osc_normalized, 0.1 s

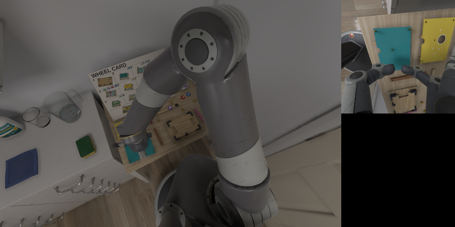R 170 404 75, 10 9 -99, 79 60 14, 13, tips 0 -20 158, 30 123 159, 0 17 160, -30 123 159. Base. Head 20 62. Camera 0 180 860, 44 16 -88, 35 -94 0

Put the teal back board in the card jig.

[-0.034, 0.017, -0.057, -0.009, 0.001, 0.038, 0.82, 0.000, 0.000, 0.000, 0.000, 0.000, 0.000, 0.000, 0.000, 0.000, 0.000, 0.000, 0.000, 0.000, 0.000, 0.000, 0.000, 0.000]
